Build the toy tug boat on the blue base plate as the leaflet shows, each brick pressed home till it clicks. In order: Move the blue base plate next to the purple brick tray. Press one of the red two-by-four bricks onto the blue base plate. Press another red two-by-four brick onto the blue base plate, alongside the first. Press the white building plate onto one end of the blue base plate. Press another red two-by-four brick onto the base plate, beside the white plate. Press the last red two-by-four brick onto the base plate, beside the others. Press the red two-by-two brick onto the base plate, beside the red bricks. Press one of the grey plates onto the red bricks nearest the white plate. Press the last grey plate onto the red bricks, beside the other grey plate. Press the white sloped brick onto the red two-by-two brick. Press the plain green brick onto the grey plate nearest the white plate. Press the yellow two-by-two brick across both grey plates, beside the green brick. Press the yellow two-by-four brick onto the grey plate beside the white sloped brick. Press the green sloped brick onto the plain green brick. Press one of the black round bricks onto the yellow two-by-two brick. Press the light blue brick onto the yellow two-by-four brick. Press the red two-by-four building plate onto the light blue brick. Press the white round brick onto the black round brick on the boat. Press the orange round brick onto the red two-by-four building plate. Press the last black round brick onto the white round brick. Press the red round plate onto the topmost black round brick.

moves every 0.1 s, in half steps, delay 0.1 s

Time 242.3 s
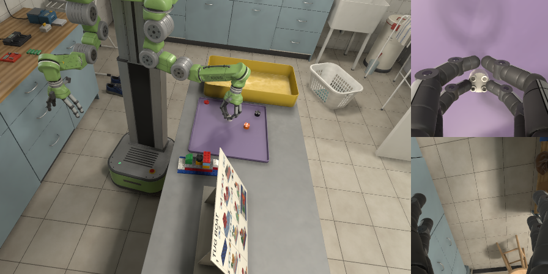C545 R353735511500600500597500477126t518426647i518574647m482574647r482426647e363699582 L554744528490598484415500553000t518509643i518493643m482482646r482517646e490699564

Re500498500 L455472408500482500500e487498474
L454476407500480500500e489502471
L455476408499480502500e492492470
L455478408499482502500e494488469
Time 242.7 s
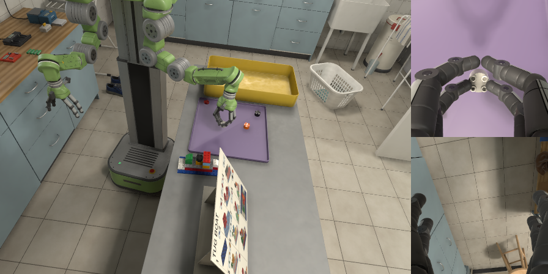C545 R353735511500600500597500477126t518426647i518574647m482574647r482426647e363699583 L545739507492598484409500541000t518509643i518493643m482482646r482517646e487697559

L455476408498482499500e497496464
L454476410498482499500e496496463
L454476407497482501500e498488460
L455476408497482501500e497482457
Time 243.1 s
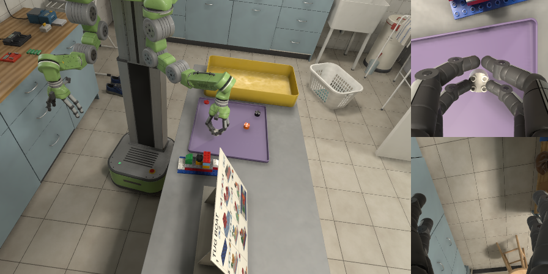C545 R353735511500600500597500477126t518426647i518574647m482574647r482426647e363699583 L535734487495598483404500528000t518509643i518493643m482482646r482517646e486695551

L454476410498482499500
L454476410498480499500
L454478410498482499500
L459480415498484499500
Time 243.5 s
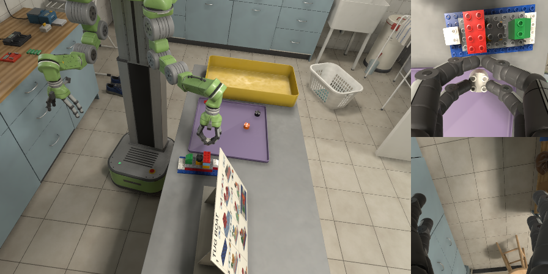C545 R353735511500600500597500477126t518426647i518574647m482574647r482426647e363699583 L525729466498598482401500513000t518509643i518493643m482482646r482517646e485691540

L463486424497484501500
L475498451497488501500
L488506477498494499500
L497506494
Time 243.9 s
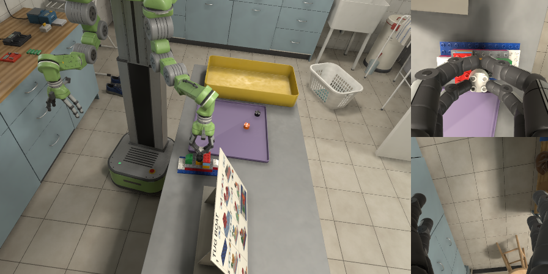C545 R353735511500600500597500477126t518426647i518574647m482574647r482426647e363699583 L518728452499598482400500504000t518509643i518493643m482482646r482517646e485686530

L499500502
hold
hold
L495512504
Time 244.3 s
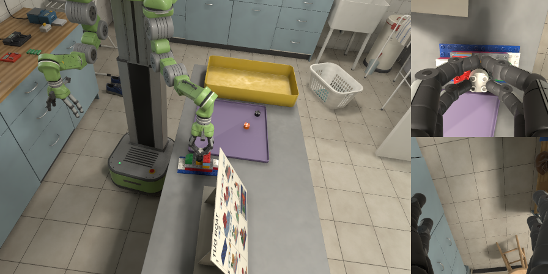C545 R353735511500600500597500477126t518426647i518574647m482574647r482426647e363699583 L518729451500598481400500503000t518509643i518493643m482482646r482517646e484686530

L494524506
L495522504
L498516503
L501510503
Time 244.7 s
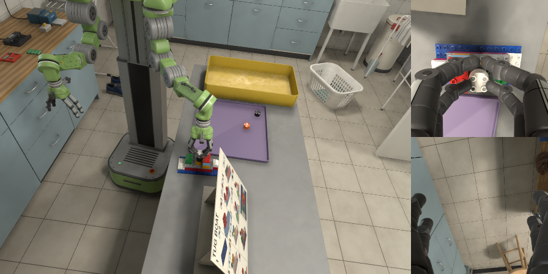C545 R353735511500600500597500477126t518426647i518574647m482574647r482426647e363699583 L518733451500598481400500503000t518509643i518493643m482482646r482517646e484689530

L501506503
L499502502
L499502502
hold
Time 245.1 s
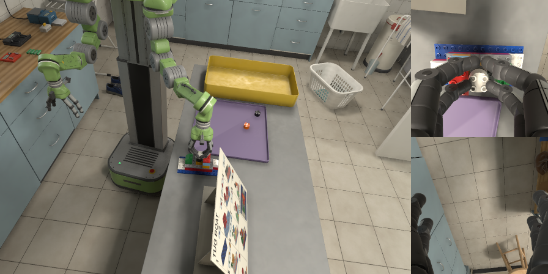C545 R353735511500600500597500477126t518426647i518574647m482574647r482426647e363699583 L518735452500598481400500503000t518509643i518493643m482482646r482517646e484689531

hold
L498510503
L498520503
L500524504
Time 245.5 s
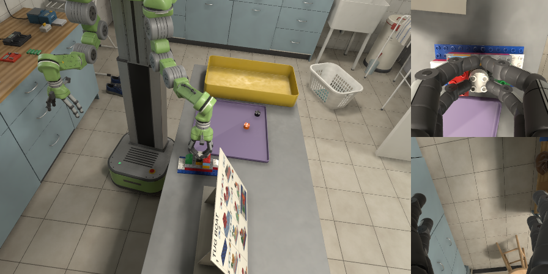C545 R353735511500600500597500477126t518426647i518574647m482574647r482426647e363699583 L518735452500598481400500503000t518509643i518493643m482482646r482517646e484690531

L501524503
L501528503
L499532502
hold
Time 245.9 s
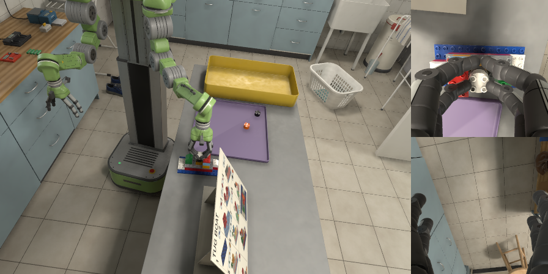C545 R352735511500600500597500477126t518426647i518574647m482574647r482426647e363699583 L518736452500598481400501503000t518509643i518493643m482482646r482517645e484690530

L501530503
L501522503r500490497
L501514503
L500506504
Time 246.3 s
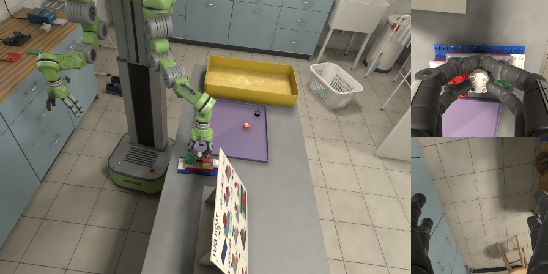C545 R352735511500600500597500477126t518426647i518574647m482574647r482426647e363699583 L518736451500598481400501503000t518509643i518493643m482482645r482517645e484690530

L500500504
hold
L498500503
hold
hold
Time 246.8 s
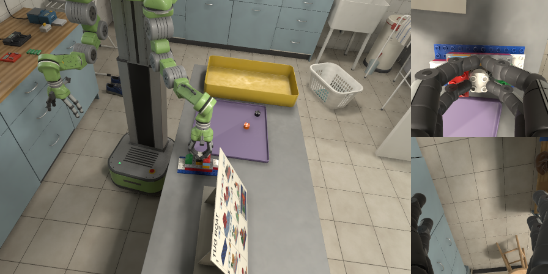C545 R353735511500600500597500477126t518426647i518574647m482574647r482426647e363699583 L518736452500598481400500503000t518509643i518493643m482482646r482517646e484690531

hold
L498498503t500507502i500493502m500504499r500497499
Lt500519503i500480503m500490500r500510500
L499496502t500526503i500472504m500481501r500519501
Lt500521501i500477502m500479501r500520501
Lt500511500m500487500
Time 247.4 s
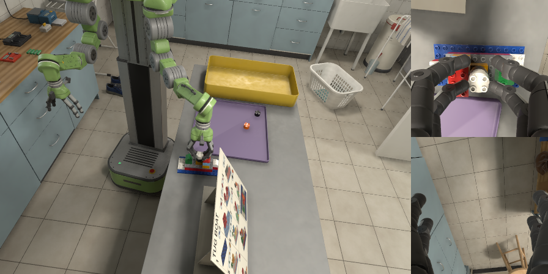C545 R353735511500600500597500477126t518426647i518574647m482574647r482426647e363699583 L518736452500598481400500503034t518526647i518476646m482475646r482525646e484690531

Lm500495500
hold
Li500499500
hold
L500494504t500497500i500503500m500503500r500497500
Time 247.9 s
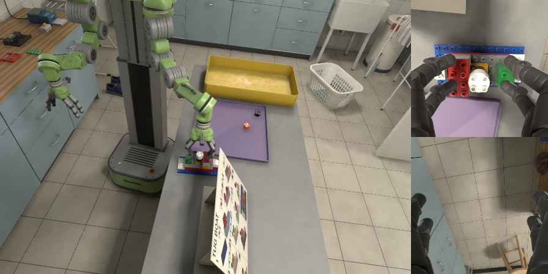C545 R353735511500600500597500477126t518426647i518574647m482574647r482426647e363699583 L518735452500598481400500503058t518537647i518463647m482462647r482537646e484690531

L506476510t500495500i500505500m500508500r500495500
L515462522500502500500t500495500i500505500m500505500e508488507
L536470546500506500500t500495500i500505500m500505500r500495500e513496521
L556490571500508500500t500495500i500505500m500505500r500495500e520506534
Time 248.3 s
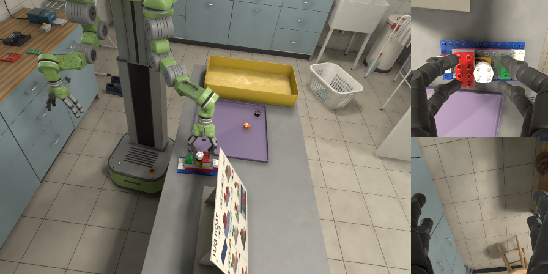C545 R353735511500600500597500477126t518426647i518574647m482574647r482426647e363699583 L521730455500598481400500505049t518533647i518467647m482468647r482533647e484688532

L567504581500510500500t500495500i500505500r500495500e521512540
L568512582500510500500t500497499i500505499m500505499r500496499e522514538
L568516582502510501500t500493499i500510498m500510498r500490498e522514535
L567516581502510501500t500500501i500501500m500501500r500499500e524512530
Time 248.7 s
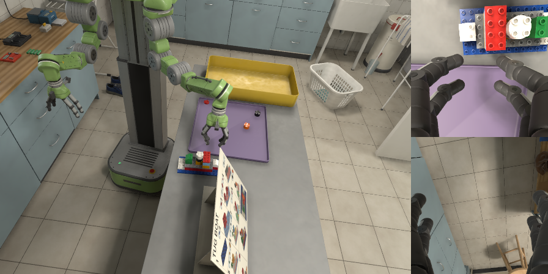C545 R353735511500600500597500477126t518426647i518574647m482574647r482426647e363699583 L536732472498598481401500512038t518527646i518473646m482473646r482528646e489691540

L567516581500510500500t500501501i500498501m500498501e524512530
L567516581500508500500e525510528
Re500498500 L567514581501508498500e529510526
L568514582501510498500
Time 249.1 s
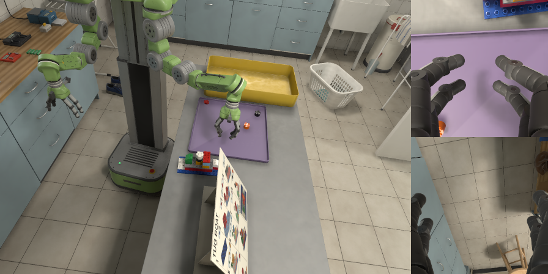C545 R353735511500600500597500477126t518426647i518574647m482574647r482426647e363699583 L551736489496598481402500519038t518527647i518473647m482474647r482527646e494693547

L567516581500510500500
L567516581501508498500
L568514582501508498500
L567514581501510498500
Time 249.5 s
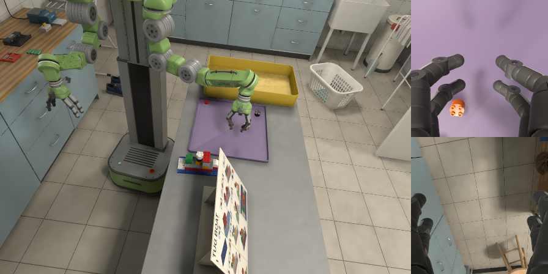C545 R353735511500600500597500477126t518426647i518574647m482574647r482426647e363699583 L566739506495598481403500526038t518527647i518473647m482473647r482527646e501694552

L561518576501510498500
L554520567501508498500
L534520545
L515518522
